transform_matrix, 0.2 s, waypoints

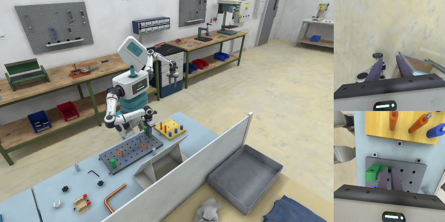R 401 -213 49, 0 -1 -100, 96 -28 0, 12. L 201 470 183, 0 0 -100, 98 17 0, 50. Base. Camera 1253 -1160 1147, -47 68 -56, 83 56 -2
right matrix: 0.276 0.961 -0.004 0.401 0.961 -0.276 -0.006 -0.213 -0.007 -0.003 -1.000 0.049; gripper: 0.012
left matrix: -0.173 0.985 0.002 0.201 0.985 0.173 -0.001 0.470 -0.001 0.002 -1.000 0.183; gripper: 0.050
base: 0.000 0.000 0.000

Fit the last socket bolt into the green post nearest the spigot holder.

right matrix: 0.695 0.719 0.002 0.402 0.719 -0.695 -0.001 -0.212 0.001 0.002 -1.000 0.048; gripper: 0.000
left matrix: -0.173 0.985 0.002 0.201 0.985 0.173 -0.001 0.470 -0.001 0.001 -1.000 0.183
